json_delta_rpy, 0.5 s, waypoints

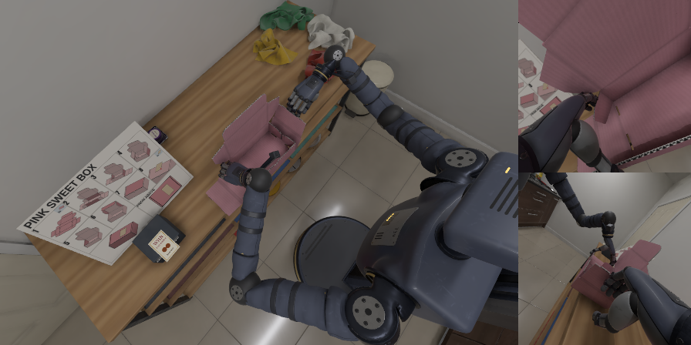R 565 -205 968, 2 39 -92, 4 92 39, 38, tips 15 19 124, 21 74 125, 4 71 125, -12 75 122, -27 77 110. L 580 125 912, 0 0 -100, -100 -5 0, 96, tips 15 23 116, 18 -119 116, 4 -119 117, -12 -115 117, -28 -111 97. Base. Camera 311 287 1749, 26 -25 -93, -76 -65 -4

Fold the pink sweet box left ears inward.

{"right": {"position": {"x": 11.5, "y": 47.5, "z": 4.8}, "rotation": {"roll": -5.0, "pitch": 0.6, "yaw": 1.9}, "grip": 0.43, "thumb": {"thumb_x": 0.1, "thumb_y": -0.2, "thumb_z": 0.0}, "middle": {"middle_x": -0.7, "middle_y": 6.7, "middle_z": 0.3}, "ring": {"ring_x": 0.0, "ring_y": -0.1, "ring_z": 0.0}}, "left": {"position": {"x": 0.2, "y": -1.8, "z": -0.1}, "rotation": {"roll": 0.0, "pitch": 0.1, "yaw": -0.5}, "thumb": {"thumb_x": 0.2, "thumb_y": 4.8, "thumb_z": -3.0}, "index": {"index_x": 2.8, "index_y": -2.4, "index_z": -2.4}, "middle": {"middle_x": 0.0, "middle_y": -3.4, "middle_z": -2.2}, "ring": {"ring_x": -1.0, "ring_y": -8.0, "ring_z": -5.0}, "little": {"little_x": 0.0, "little_y": -7.0, "little_z": -6.0}}, "base": {"forward": -0.1, "left": 0.0, "turn_left": -0.1}}
